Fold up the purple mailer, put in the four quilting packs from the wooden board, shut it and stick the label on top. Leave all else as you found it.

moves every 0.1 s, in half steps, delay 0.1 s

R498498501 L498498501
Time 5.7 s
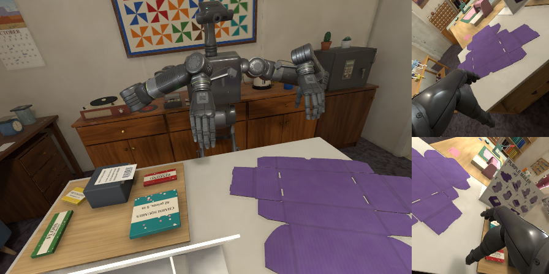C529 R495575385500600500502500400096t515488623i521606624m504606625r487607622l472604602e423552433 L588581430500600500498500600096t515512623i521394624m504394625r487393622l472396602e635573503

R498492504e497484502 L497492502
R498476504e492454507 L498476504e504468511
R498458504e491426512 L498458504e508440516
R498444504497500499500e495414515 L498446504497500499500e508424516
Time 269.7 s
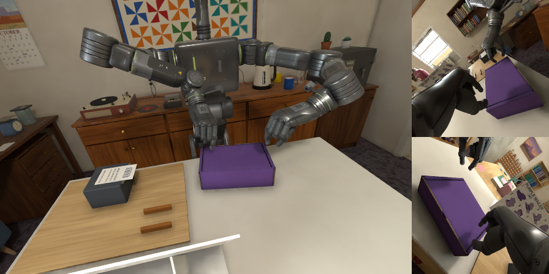C529 R491587391491599486546492412022t515521624i515572626m506544572r490541565l478539559e416505409 L545578373465593495592536513008t516470624i516436625m507457574r490460566l478461559e609541446

R442488477513466513500e418502538 L582480539501486497500t499496500i500505500
R442490477513466513500e424512537 L573482535500488500500t500495500i501505500
R442490477510466513500e430520535 L557486529500490500500t500495500i501505500
R442492477510466513500e442518532 L531492516t500495500i500505500
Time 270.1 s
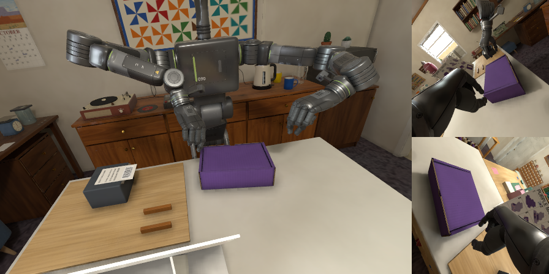C529 R479585387484598492566505425022t515521624i515572626m506544574r490540566l478539559e400505416 L561574381466594491591535522000t515464625i516443626m507457574r490460566l478461559e619538460

R440492478511466514500e452518529 L510494505t500495500i500505500
R440492478511466514500e462514525 Lt500495500i501505500
R441492480513466513500 L498498501t500496499i501505499
R442490477513466513500 Lt501491497i502510497m500500498r500500498l501500498
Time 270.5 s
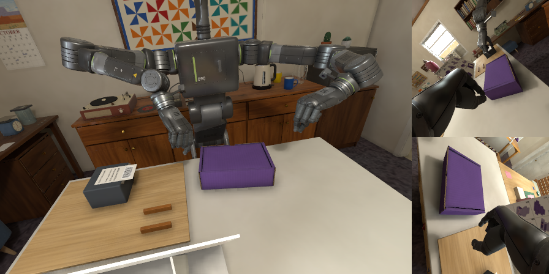C529 R467584382476597495580517443022t515521624i515572626m506544574r490540566l478539559e389508423 L564574382466594491591535523000t515460625i517447626m507457574r490460566l478461559e621538463

R443490479511466514500 Lt501492497i501508497m500500497r500500497
R444492480510466513500 Lt500494498i500505498m500500497r500500497l501500497
R443492479510464513500 Lt500496499i500502499m500500497r500500497l500500498
R441494480511466514500 Lt500497499i500499500m500500499r500499500l500499500
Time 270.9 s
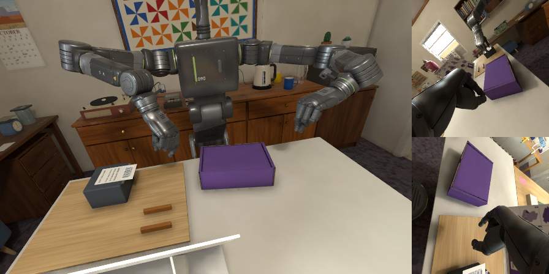C529 R454582377468595496590529468022t515521624i515572626m506544574r490540566l478539559e384510426 L564574382467594491591535523000t515461625i517450625m507457570r490460562l479461556e621538463

R441492480511466514500 Li500498500m500500502r500500502l500500502
R443492479511466514500e506502494 Lm500500503
R444492480513466513500e509498492 Lm500500503r500500502l500501502
R443492479511464514500e511496491
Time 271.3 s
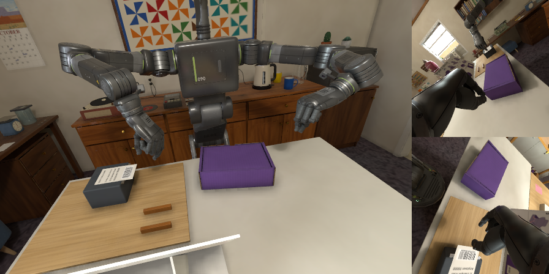C529 R441581372460591495591540493022t515521624i515573626m506544574r490540566l478539559e385511426 L564574382467594491591535523000t515461625i517450625m507457573r490460565l479461558e621538463

R445496479511466514500 Ll500500501
R456510485509474511500
R472522492507484508500 Lr500500501
R485518498502492503500
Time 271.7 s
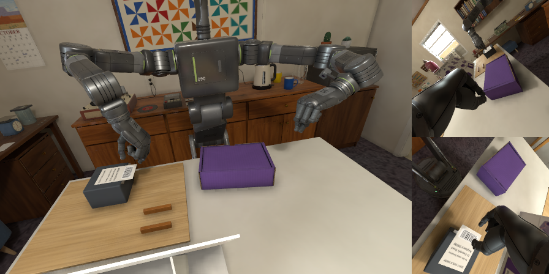C529 R432583368454589493588546512022t515521624i515573626m506544574r490540566l478539559e386512424 L564574382467594491591535523000t515461625i517450625m507457574r490460566l479461559e621538463

hold
hold
Lt500497499
hold
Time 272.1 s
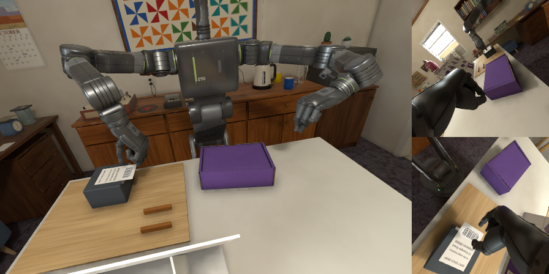C529 R432584368454588493587547513022t515521624i515573626m506544574r490540566l478539559e386513424 L564574382467594491591535523000t515461625i517450625m507457574r490460566l479461559e621538463

hold
Lt500496499i500499500
R501498502
L501498502
Lt500497499
hold
hold
Lt500496499
hold
Lr500500499
Lt500497499
Li500498500
hold
Lt500496499i500499500
hold
hold
Lt500497499
Li500498500
hold
Lt500496499i500499500
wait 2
Lt500497499
Li500498500
hold
R499502503501500502500 Li500499500
R499518503499500503500 Lt500496499
R499532503500500504500
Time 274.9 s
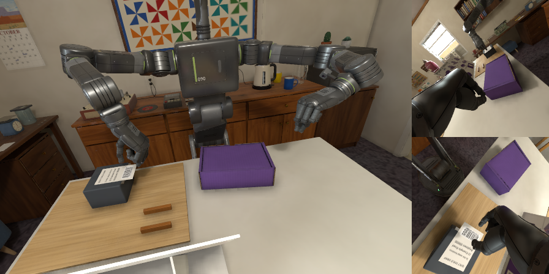C529 R432584368453588493587547513022t515521624i515572626m506544574r490540566l478539559e387513423 L564574382467594491591535523000t514461625i518450625m507457574r490460565l479461559e621538463

R498540504499500505500
R495536503499500505500 Lt500497499
R488520503498500508500 Li500498500
R479504501498500508500
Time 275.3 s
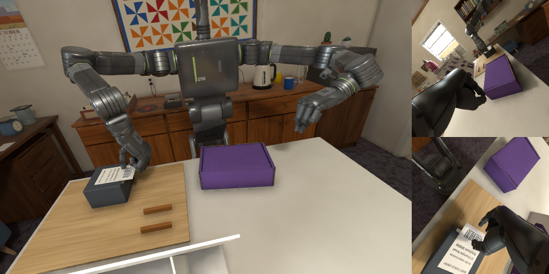C529 R431592368450586493585550513022t515521624i515573626m506544574r490540566l478539559e388515422 L564574382467594491591535523000t514461625i518450625m507457574r490460565l479461559e621538463

R476496498498500508500 L499498503t500496499i500499500
R476496498498500508500t500503500i500497500
R488492500500500507500t500504499i500495499
R499488503t499500500i500499500 Lt500497499
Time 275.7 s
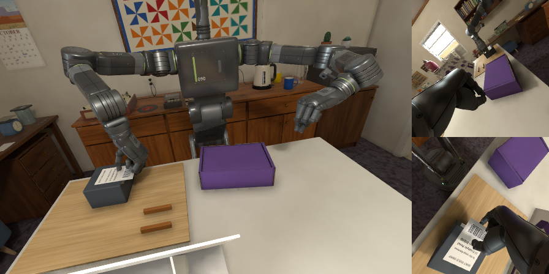C529 R427592368446583492583555513021t515522624i515572626m506544574r490540566l478539559e387515422 L564574382467594491591535523000t514461625i518450625m507457574r490460565l479461559e621538463

R507486503499500503500t500503500i500496500 Li500498500
R507486503
R505488501499500503500i500495500 Lt500496499
R504490502499500503500t500503500i500495500 Li500499500m500500499l500500499
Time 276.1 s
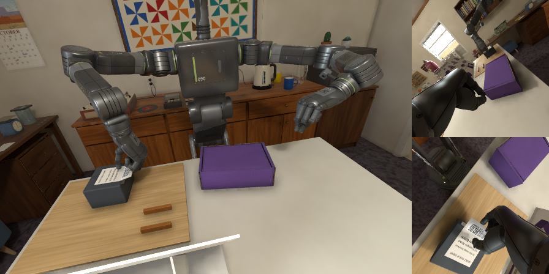C529 R427589368443582492581557512014t515526624i516567625m506544574r490540566l478539559e388514422 L564574382467594491591535523000t514461625i518450625m507457574r490460565l479461559e621538463

R501490502499500503500t500503500i500495500
R501492502499500503500t500506500i500495500 Lt500497499
R501492502499500503500t499508500i500495500
R502494503499500503500t500502500i501496499
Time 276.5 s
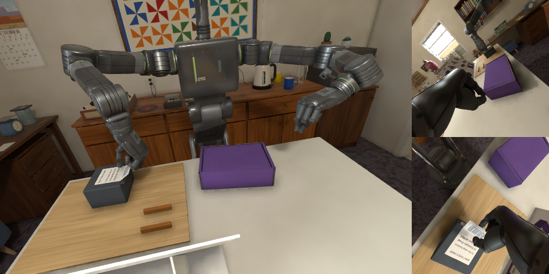C529 R428588368442581491580559512006t515531624i516561626m506544574r490540566l478539559e389513422 L564574382467594491591535523000t514461625i518450625m507457573r490460565l478461558e621538463

R502496503499500503500t500499500i500499500
R501496502t500503500i500496500
Rt500504500
Rt500504500i501495500
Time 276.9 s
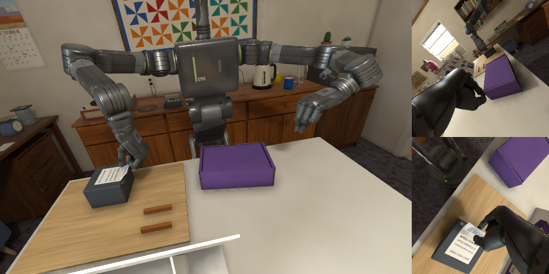C529 R428587368441580491579560512001t515534624i516557626m506544574r490540566l478539559e389513421 L564574382467594491591535523000t514461625i518450625m507457573r490460565l478461558e621538463

Rt500504500i501495500
hold
Rt500504500
R499498503t499500500i500498499
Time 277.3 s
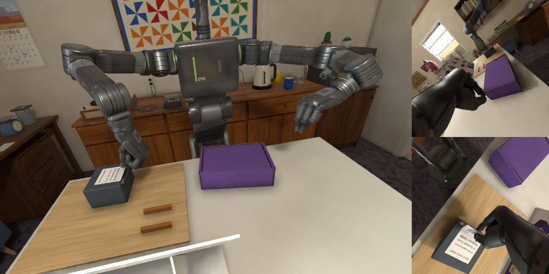C529 R428587368441580491579560512000t515538624i517552626m506544574r490540566l478539559e389513421 L564574382467594491591535523000t514461625i518450625m507457573r490460565l478461558e621538463

Rt500504499i501494498m500500499 Lt500496499
Rt501508497i502490496m500500497r500500497l501501498
Rt502511496i502488496
Rm500500497r500500497l501501497 Lt500497499i500498500
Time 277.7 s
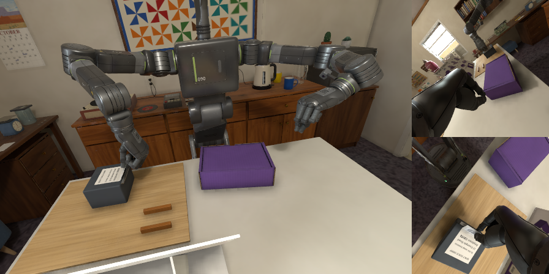C529 R428587368441580491579560512000t515539624i518550625m506544572r490540564l479539558e389513421 L564574382467594491591535523000t514461625i518450625m507457573r490460565l478461558e621538463

Rm500500497r500500497
Rm500500497l501500498
R499496503t501511496i501491496m500500497r500500497l500500498 Lt500496499
R497482502501500497500
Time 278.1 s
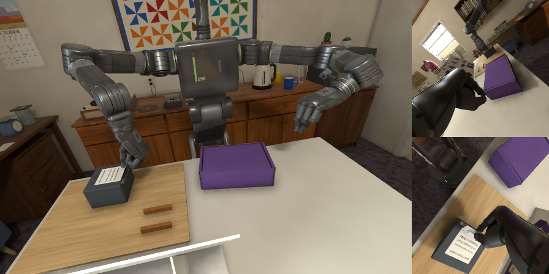C529 R428587368441580491579560512000t515539624i517549625m506544568r490540561l479540555e389513421 L564574382467594491591535523000t514461625i518450625m507457573r490460565l478461558e621538463

R496466500501500495500m500500497r500501497l500500498
R488446500500500493500 Lt500497499
R481432500i501493497m500500497r500501498l500501498
R471418499501500497500e488476519
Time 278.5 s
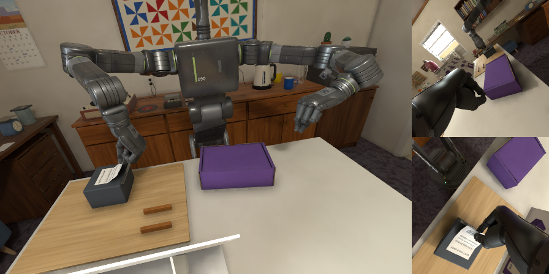C529 R427582368443582491581558512000t515538624i517547624m507544565r490541558l479540553e387512423 L564574382467594491591535523000t514461625i518450625m507457573r490460565l478461558e621538463

R468412498501498497500e491470520
R499424503499486503500t502512496i501494498m500501499r500501499l500501499
R537444511497474507500 Li500499500r500500499
R569464517496464509500
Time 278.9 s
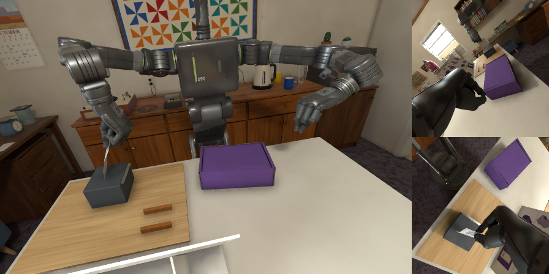C529 R424564368444582488580557517000t515538624i517548625m506545563r490542557l478542551e386505426 L564574382467594491591535523000t514461625i518450625m507457573r490460565l478461558e621538463

R580478520495464510500t502513496r500501499
R585488521495464510500
R585494521496464509500e547476474
R585496521495462508500e550476474
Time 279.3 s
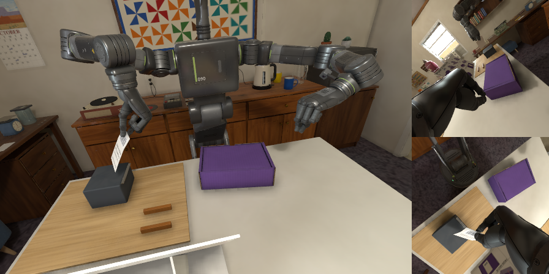C529 R438560370444578472571563532000t515539624i517549625m506545563r490543556l478542551e392502423 L564574382467594491591535523000t514461625i518450625m507457573r490460564l478461558e621538463

R585496521495462508500e553478475
R585498521494462506500e554486474
R585500521494464506500e557486475
R585502521494464506500e558488477
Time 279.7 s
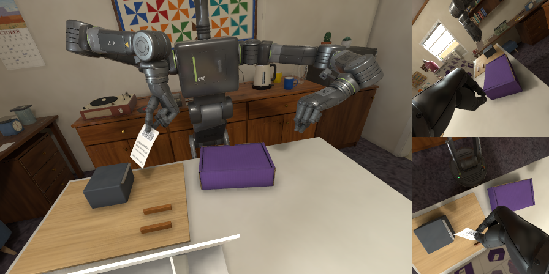C529 R458560373450573454555568549000t514539624i517549625m506545563r490543556l478542551e405497416 L564574382467594491591535523000t514461625i518450625m507457573r490460564l478461558e621538463

R584502519496464505500e561490477
R582506520496462505500e562494479
R582508520495462503500t503511496i501491497e561496482
R582510520495462503500e562498483
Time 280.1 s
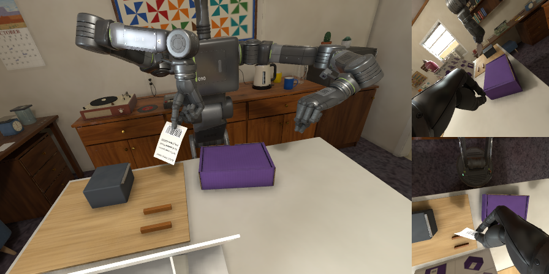C529 R474561376459570441540571557000t514539624i517549625m506545563r490543556l478542551e415496413 L564574382467594491591535523000t514461625i518450625m507457573r490460564l478461558e621538463

R582510520496462500500e562502483
R581510519496462500500e562502486
R581512519496462500500e563504488 Li500498500
R581512519496462500500e564508490
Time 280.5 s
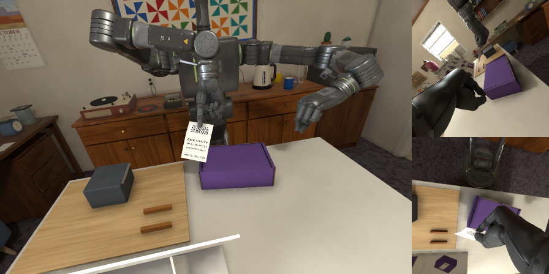C529 R494563380478567429520574564000t515539624i517549625m506545563r490543556l478542551e431496409 L564574382466594491591535523000t514461625i518450625m507457573r490460564l478461558e621538463

R579512518496464500500e560510492
R572510515496466500500e555508495
R559508513496470500500
R534504510
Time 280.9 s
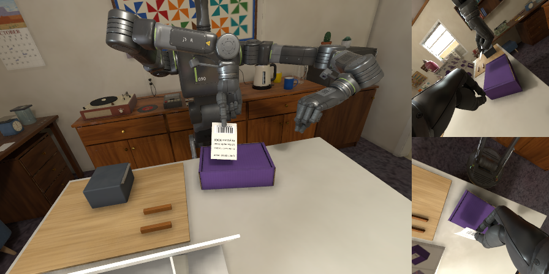C529 R511566382495565424504576565000t515539624i517550625m506545563r490543556l478542551e442497408 L564574382466594491591535523000t514461625i518450625m507457573r490460564l478461558e621538463

R512502504500494500500
hold
hold
hold
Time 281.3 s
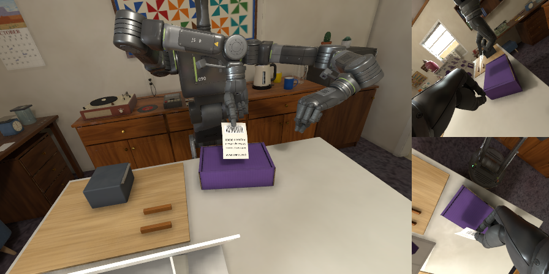C529 R514567383499565424500576565000t515539624i517550625m506545563r490543556l478542551e444498408 L564574382466594491591535523000t514461625i518450625m507457573r490460564l478461558e621538463

hold
hold
R494496501
hold
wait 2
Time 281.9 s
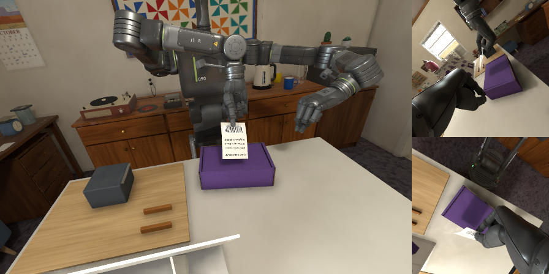C529 R513566383499565424500576565000t515539624i517550625m506545563r490543556l478542551e443498408 L564574382466594491591535523000t514461625i518450625m507457573r490460564l478461558e621538463

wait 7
Rt504511496
hold
hold
hold
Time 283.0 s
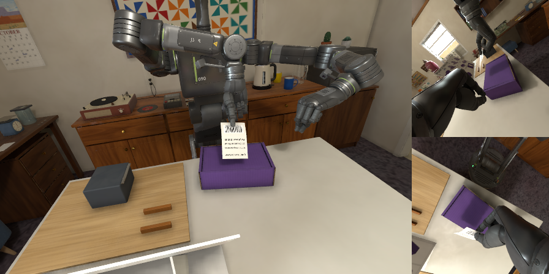C529 R513566383499565424500576565000t515539624i517550625m506545563r490543556l478542551e443498408 L564574382466594491591535523000t514461625i518450625m507457573r490460564l478461558e621538463

hold
hold
hold
hold
Lt500496499
hold
hold
Lt500497499
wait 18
Lt501496499
hold
Lt500496499
hold
hold
Lt500497499
hold
hold
hold
hold
R498500504501500497500
R498512508503506493500
R497522514508512486500
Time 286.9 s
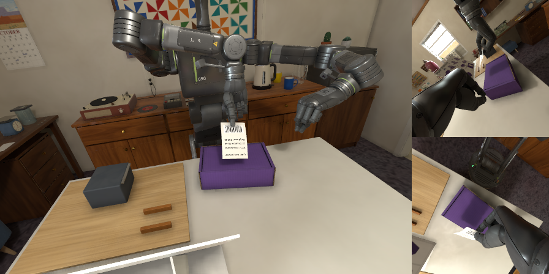C529 R514567383499565424501576565000t515539624i517550625m506545563r490543556l478542551e443498407 L564574382466594491591535523000t514461624i518450625m507457573r490460564l478461558e621538463

R494528518510514482500
R494528518509514483500
R496532512505510490500
R498532508
